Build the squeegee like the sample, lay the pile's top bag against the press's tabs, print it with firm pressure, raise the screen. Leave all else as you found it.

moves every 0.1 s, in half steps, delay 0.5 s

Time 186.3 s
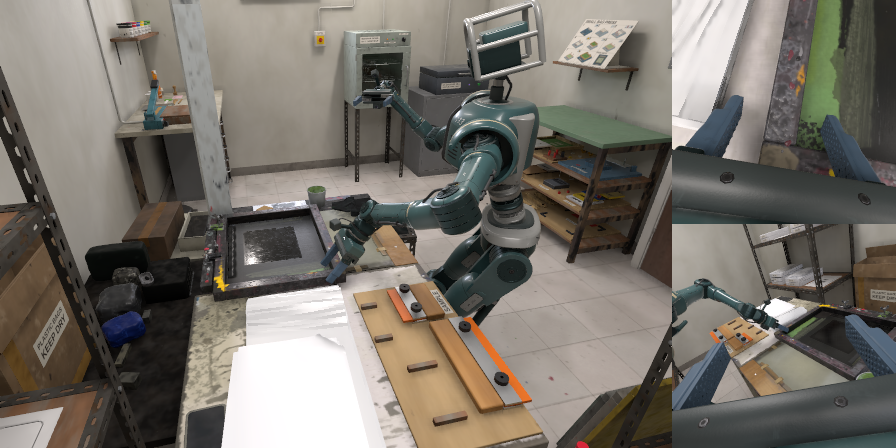C528 R528583648462507408408505539110e603628680 L493663490440579488481500598088e562592438

L580506414484550482500
L578506418484548482500e553402530
L573504424486546482500e522396537
L569502425486544482500e521432531
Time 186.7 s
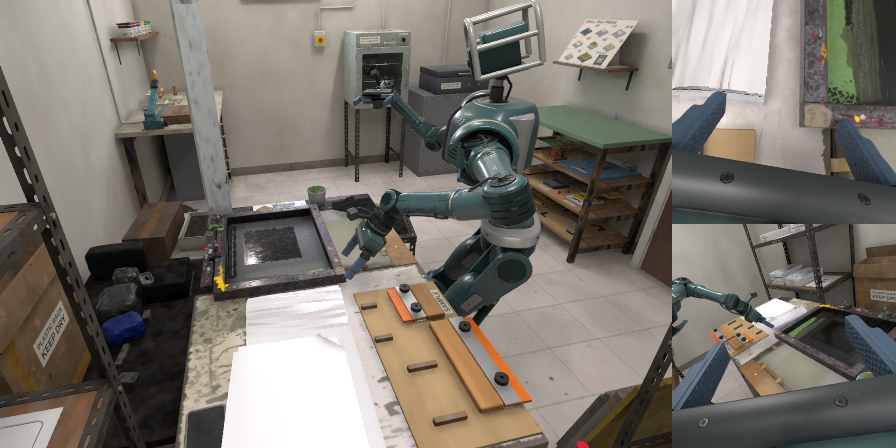C528 R528583648462507408408505539110e603628680 L510656476448585500507504600104e592582432

L567502425486542482500e538478518
L578504418484546482500e551500514
L587506411484552480500e551510512
L589504407484554478500e541514509
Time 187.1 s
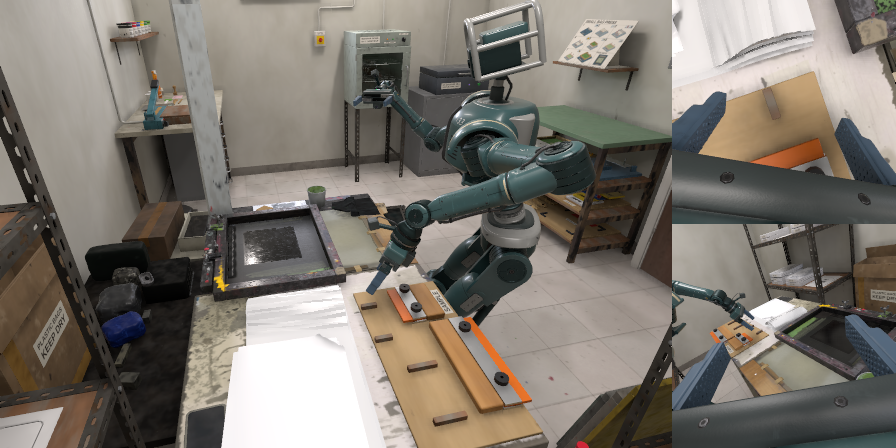C528 R528583648462507408408505539110e603628680 L525656460460591507539510591104e606561438

L587504405484554478500e531508508
L585504409484552478500e521504506
L578504416484548480500e513502506
L562502435488538485500e509500505
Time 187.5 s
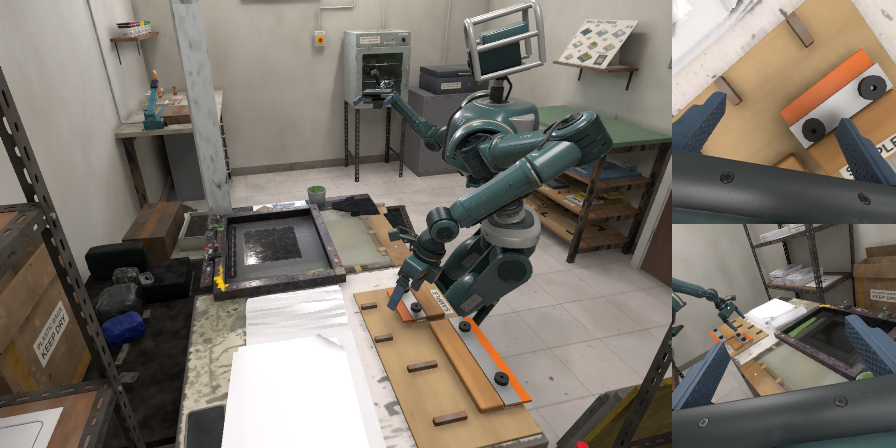C528 R528583648462507408408505539110e603628680 L544657440477597509573511568104e616559442

L544500453491526489500e504500502
L523500474495514493500e502500500
hold
hold
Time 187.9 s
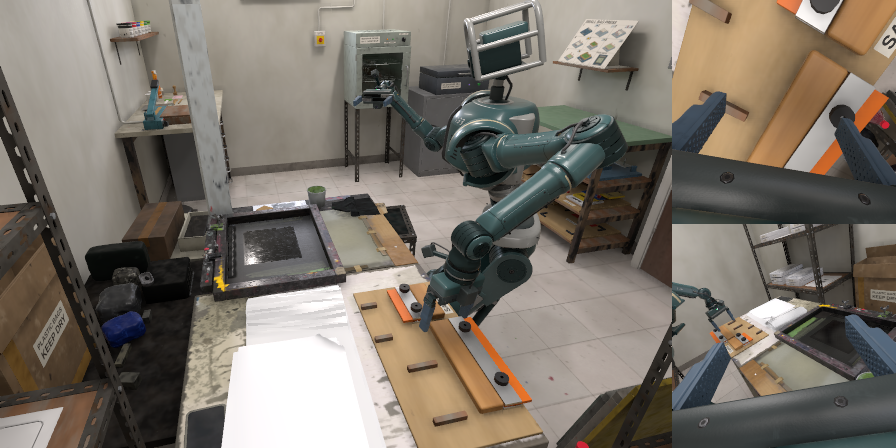C528 R528583648462507408408505539110e603628680 L560657423493600505592505538104e622561444

hold
L498522504500502500500
L497544508500504500500
L497546508
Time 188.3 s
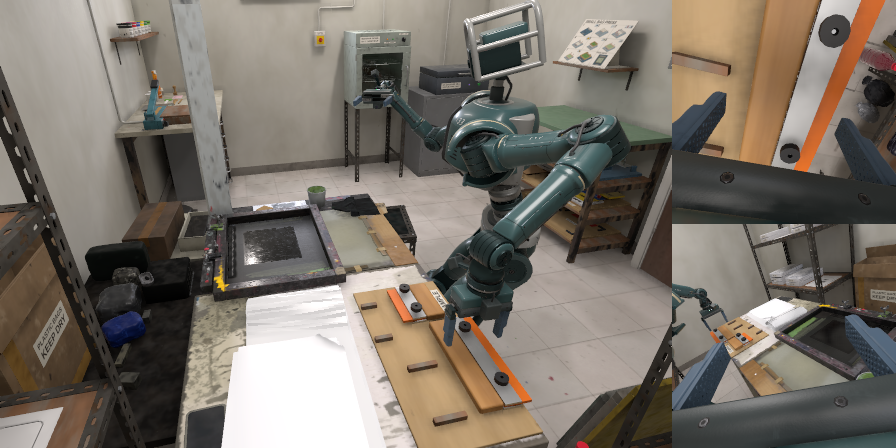C528 R528583648462507408408505539110e603628680 L568657414500600501598500522104e623561444

L499538506500502500500
L500532502
L500528500
L500516500
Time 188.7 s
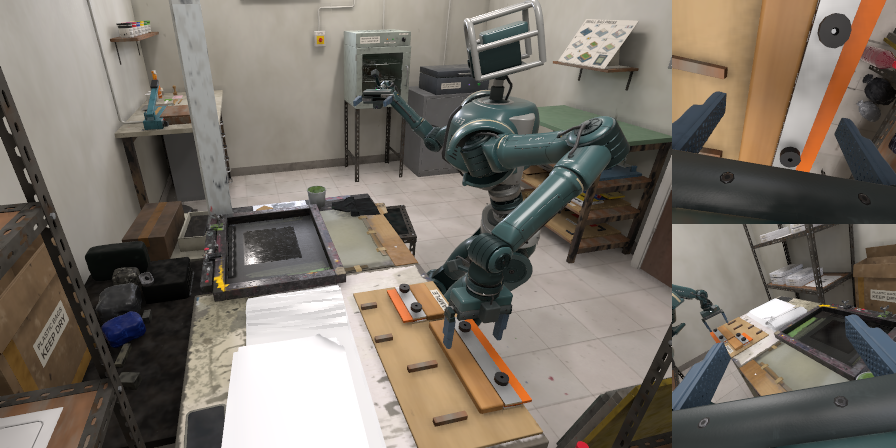C528 R528583648462507408408505539110e603628680 L568662415500600501598500521104e621563442

hold
L500500500
hold
L500500500500500500460
